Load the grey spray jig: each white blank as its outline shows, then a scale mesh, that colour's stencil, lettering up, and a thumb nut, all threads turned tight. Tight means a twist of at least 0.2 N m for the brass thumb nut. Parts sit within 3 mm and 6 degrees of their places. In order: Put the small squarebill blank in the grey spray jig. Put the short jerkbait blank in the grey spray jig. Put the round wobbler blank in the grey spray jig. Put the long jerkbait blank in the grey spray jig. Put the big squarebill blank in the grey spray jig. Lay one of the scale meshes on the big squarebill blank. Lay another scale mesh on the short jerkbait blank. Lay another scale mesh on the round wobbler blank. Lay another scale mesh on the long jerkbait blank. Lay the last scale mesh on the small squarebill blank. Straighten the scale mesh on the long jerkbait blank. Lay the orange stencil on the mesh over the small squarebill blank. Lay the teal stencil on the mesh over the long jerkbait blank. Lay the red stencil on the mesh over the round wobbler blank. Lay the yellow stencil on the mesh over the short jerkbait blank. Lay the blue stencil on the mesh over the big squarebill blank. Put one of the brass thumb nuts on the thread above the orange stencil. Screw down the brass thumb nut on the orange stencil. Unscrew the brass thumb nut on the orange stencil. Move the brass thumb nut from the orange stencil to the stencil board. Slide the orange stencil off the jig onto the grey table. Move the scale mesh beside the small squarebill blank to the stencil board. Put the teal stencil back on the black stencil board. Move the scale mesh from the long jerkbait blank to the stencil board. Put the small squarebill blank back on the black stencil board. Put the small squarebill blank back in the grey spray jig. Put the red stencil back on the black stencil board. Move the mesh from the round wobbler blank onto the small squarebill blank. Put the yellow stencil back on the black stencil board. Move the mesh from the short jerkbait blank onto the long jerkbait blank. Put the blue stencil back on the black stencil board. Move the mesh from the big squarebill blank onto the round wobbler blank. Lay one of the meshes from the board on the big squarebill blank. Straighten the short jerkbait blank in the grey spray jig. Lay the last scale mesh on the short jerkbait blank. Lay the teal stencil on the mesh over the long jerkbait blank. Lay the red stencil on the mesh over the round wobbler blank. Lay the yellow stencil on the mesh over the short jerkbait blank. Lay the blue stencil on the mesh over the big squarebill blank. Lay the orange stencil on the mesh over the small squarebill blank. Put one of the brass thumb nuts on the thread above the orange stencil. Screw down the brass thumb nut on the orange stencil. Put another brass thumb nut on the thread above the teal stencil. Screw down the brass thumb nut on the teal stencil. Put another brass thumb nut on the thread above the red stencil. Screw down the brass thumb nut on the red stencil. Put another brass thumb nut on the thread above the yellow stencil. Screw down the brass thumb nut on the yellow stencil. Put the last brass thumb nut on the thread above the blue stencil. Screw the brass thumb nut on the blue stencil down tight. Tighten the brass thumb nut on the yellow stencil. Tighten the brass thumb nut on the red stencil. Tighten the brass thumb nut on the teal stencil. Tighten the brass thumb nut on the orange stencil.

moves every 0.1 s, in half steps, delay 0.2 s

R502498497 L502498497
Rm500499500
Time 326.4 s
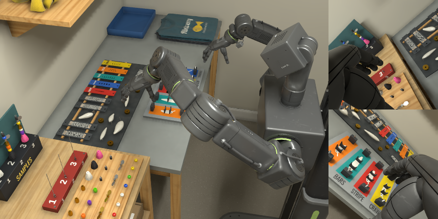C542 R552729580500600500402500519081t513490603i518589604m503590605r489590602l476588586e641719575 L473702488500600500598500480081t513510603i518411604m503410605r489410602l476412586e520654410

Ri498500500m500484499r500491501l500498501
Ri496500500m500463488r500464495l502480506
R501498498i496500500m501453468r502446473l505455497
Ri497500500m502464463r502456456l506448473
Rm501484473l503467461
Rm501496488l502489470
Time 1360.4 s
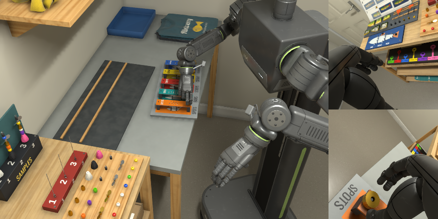C542 R521767560500600500495500400039t512514604i520565605m505564606r491534555l482533550e579709625 L537693400500600500591500543081t513510603i518411604m503410605r489410602l476412586e630668393

R502518501
R503516500
hold
R502504501
hold
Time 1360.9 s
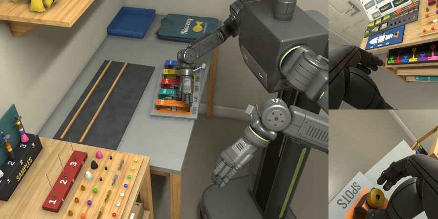C542 R522770560500600500495500400039t512514604i520565605m505564606r491534555l482533550e579710624 L537693400500600500591500543081t513510603i518411604m503410605r489410602l476412586e630668393

Rt500502500i500498500m500497499
Rt500508500i500492500m500491499
Rt500511500i500489500m500488500
Rt500511500i500489500m500489500
Rt500509500i500495500m500495500
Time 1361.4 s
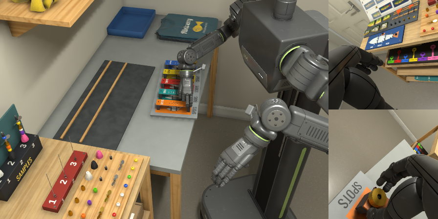C542 R522770560500600500495500400026t512520604i520558605m506557605r491534555l482533550e579710624 L537693400500600500591500543081t513510603i518411604m503410605r489410602l476412586e630668393

Rt500499500i499500500m500499499
Rt501509497i499496498m499495497r500500499l500500499
Rt502519493i498491497m499490495r500500497l500500498
Rt503526490i498487496m499486494
Rm500487495l501500498
Ri498487496m500487495r500500498l501500498
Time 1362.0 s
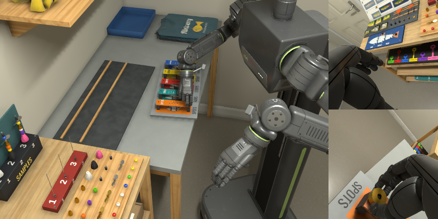C542 R522770560500600500495500400017t512524604i520554605m505553605r491534553l482533548e579710624 L537693400500600500591500543081t513510603i518411604m503410605r489410602l476412586e630668392

Rt504525490r500500498
Rr500500498l500500498
Rr500500498l500500498
hold
Rr500501498l500501498
hold
hold
Rr500501498l500501499
R504498501
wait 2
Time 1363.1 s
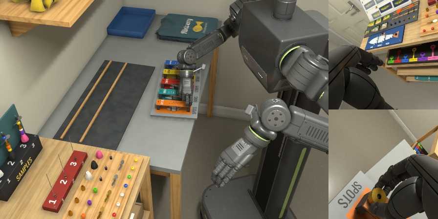C542 R522770560500600500495500400017t512524604i519554605m505553605r492535547l482535543e579710624 L537693400500600500591500543081t513510603i518411604m503410605r489410602l476412586e630668393

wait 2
R503498502500508500500
R503498502500516500500
R504498501500524500500
R504500501500530500500
R503500502500534500500
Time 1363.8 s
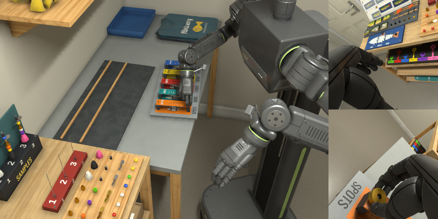C542 R522770560500600500487500401017t511524604i520554605m506553605r492536547l482535543e582711624 L537693400500600500591500543081t513510603i518411604m503410605r489410602l476412586e630668392

R502498501500536500500e545514476
R502498501500538500500
R502498501500536500500t508524490m499485493r500501500
R502500501500532500500
R500500503500526500500t511524491
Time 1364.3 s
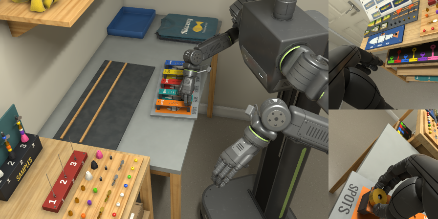C542 R522770560500600499462500407016t507525603i520553605m506554606r492536547l482535543e591713619 L538693400500600500591500543081t513510603i518411604m503410605r489410602l476412586e630668392

R500498503500518500500
hold
Rt512525490m498484493
hold
hold
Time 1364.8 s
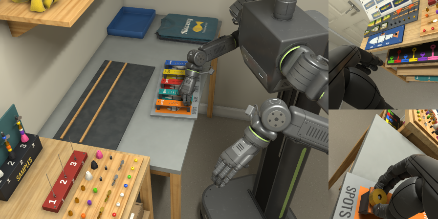C542 R522770560500600499452499412016t508525604i520553605m506554605r492536547l482535543e595714616 L537693400500600500591500543081t513510603i518411604m503410605r489410602l476412586e630668393

R502500501500508500500
R502500501500516500500t512525490
R503498502500524500500
R503498502500528500500
R503500502500528500500t513526490
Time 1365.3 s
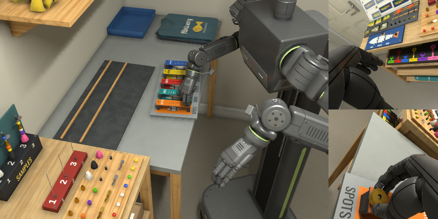C542 R522770560500600499446499416017t509524604i520553605m506554605r492536547l482535543e597715614 L537693400500600500591500543081t513510603i518411604m503410605r489410602l476412586e630668393

R503500502500526500500
hold
hold
hold
Rt513525489i498487495
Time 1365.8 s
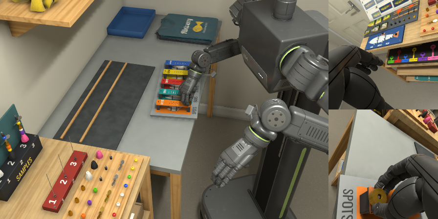C542 R522770560500600499434499425017t510525604i520553605m506554606r492536547l482535543e602717609 L537693400500600500591500543081t513510603i518411604m503410605r489410602l476412586e630668393

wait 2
R503498500501506498500
R503498500501512498500
R503500500500514500500
R503500500500516500500t514526489
hold
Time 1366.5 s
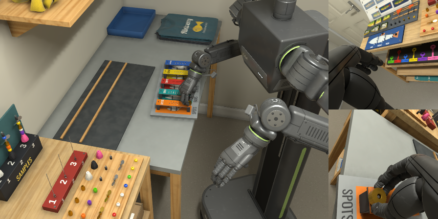C542 R522770560500600499430500428017t510524604i521553605m506554606r492536547l482535543e604718607 L537693400500600500591500543081t513510603i518411604m503410605r489410602l476412586e630668393

hold
hold
hold
R503498500500504500500
R503498500500508500500
R503500500500510500500
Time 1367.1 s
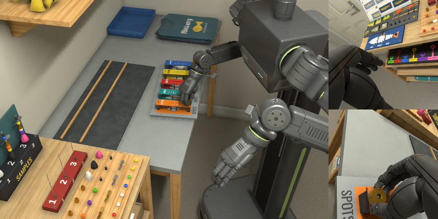C542 R522770560500600500427500432017t511524604i521553605m506553605r492536547l482535543e605719605 L537693400500600500591500543081t513510603i518411604m503410605r489410602l476412586e630668393

R503500500500512500500
hold
Rt515526488
hold
hold
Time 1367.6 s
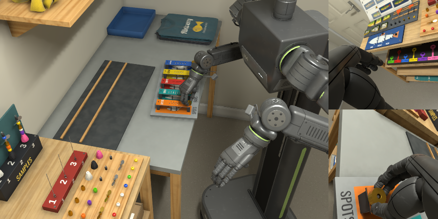C542 R522770560500600500423500436017t511524604i521553605m506553605r492536547l482535543e607719603 L537693400500600500591500543081t513510603i518411604m503410605r489410602l476412586e630668393

R502500501500500500500
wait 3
R503498500498502499500t509516495i498492498m499491496
R504498498t502503500i500499500m500498500
Rt500499500i500501500m500501500
R504500498498502499500t501499500i500501500m500501500
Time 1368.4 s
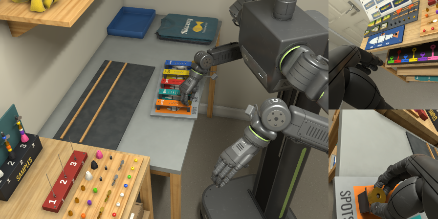C542 R521770560500600499424500435017t511524604i521554605m506553605r492536547l482535543e607719603 L537693400500600500591500543081t513510603i518411604m503410605r489410602l476412586e630668393

Rt501499500i500502500m500502500
Rt501498500i500503500m500502500
Rt501494500i500507500m500508499r500499502l500500501
Rt502492500i499508500m500510499r500498503l500499503
Rt501494500m500507499r500498506l501498504
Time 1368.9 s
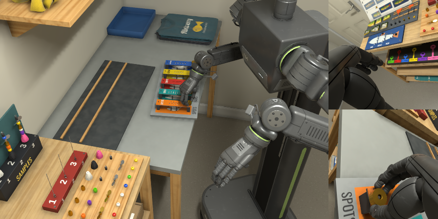C542 R522770560501600499423500436024t511521604i521557605m506557606r492536547l482535543e607719603 L538693400500600500591500543081t513510603i518411604m503410605r489410602l476412586e630668393

Rt501497500l501499504
Rl500500503
Rr500500502l500500502
R499500502r500500502
R498500503l500500501
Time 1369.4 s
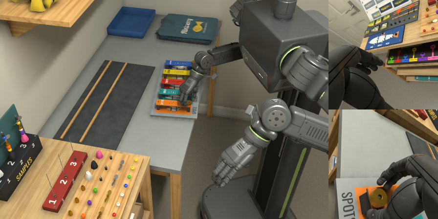C542 R522770560501600499423500436038t512514604i520564605m506565605r492534554l482533548e607719603 L538693400500600500591500543081t513510603i518411604m503410605r489410602l476412586e630668393

Rl500500501
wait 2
R502486501
R500472503l501500501
R497466518500494500500
R490470537500484500500
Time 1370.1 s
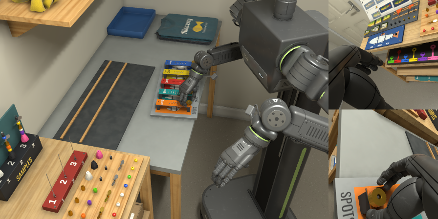C542 R522769560501600499423500436038t512514604i520564605m506565605r492534555l482533549e607719603 L538693400500600500591500543081t513510603i518411604m503410605r489410602l476412586e630668393

R483480567500470500500
R477490589500458500500e443436602
R471496603499446502500e433430602
R469498609499440502500e427434586
R468498608497438500500
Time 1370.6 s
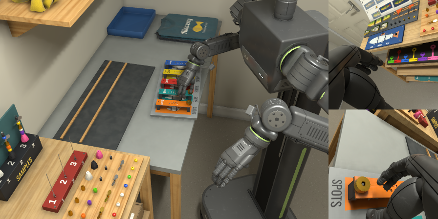C542 R519764571501600499436500423038t512514604i520564605m506565605r492534555l483533550e598709620 L538693400500600500591500542081t513510603i518411604m503410605r489410602l476412586e630668393

R469496606497440500500
R470500602497446500500
R473504591498454503500
R481512566499468502500
R490518540499482502500
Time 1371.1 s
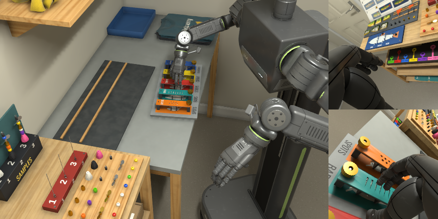C542 R512765594501600498475498403038t512514604i520564605m506565605r492534555l483533550e583700631 L537693400500600500591500542081t513510603i518411604m503410605r489410602l476412586e630668393

R497516518502492501500
hold
hold
hold
hold
